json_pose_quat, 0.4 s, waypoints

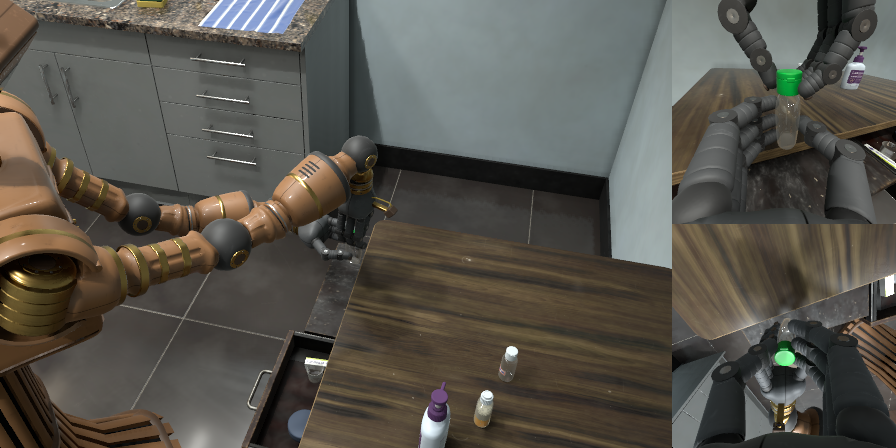R 731 -91 861, 0 0 -100, -87 -49 0, 15, tips 0 -17 146, 23 13 147, 0 16 148, -23 15 147. L 724 -76 808, 40 -91 0, -91 -40 0, 20, tips 0 23 144, 23 -15 146, 0 -14 146, -23 -12 146. Camera 130 -1068 1931, 36 65 -67, 87 -50 -1
{"right": {"position": [0.731, -0.091, 0.861], "rotation": [0.002, -0.862, 0.507, 0.001], "gripper": 0.015, "thumb": [0.000, -0.017, 0.146], "index": [0.023, 0.013, 0.147], "middle": [0.000, 0.016, 0.148], "ring": [-0.023, 0.015, 0.147]}, "left": {"position": [0.724, -0.076, 0.808], "rotation": [0.385, 0.593, -0.387, 0.592], "gripper": 0.020, "thumb": [0.000, 0.023, 0.144], "index": [0.023, -0.015, 0.146], "middle": [0.000, -0.014, 0.146], "ring": [-0.023, -0.012, 0.146]}}

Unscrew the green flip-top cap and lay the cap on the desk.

{"right": {"position": [0.732, -0.091, 0.862], "thumb": [0.000, -0.017, 0.144], "index": [0.023, 0.006, 0.147], "middle": [0.000, 0.016, 0.146], "ring": [-0.023, 0.014, 0.146]}, "left": {"position": [0.724, -0.077, 0.808], "gripper": 0.005, "thumb": [0.000, -0.005, 0.131], "index": [0.023, 0.003, 0.139], "middle": [0.000, 0.003, 0.139], "ring": [-0.023, 0.005, 0.139]}}
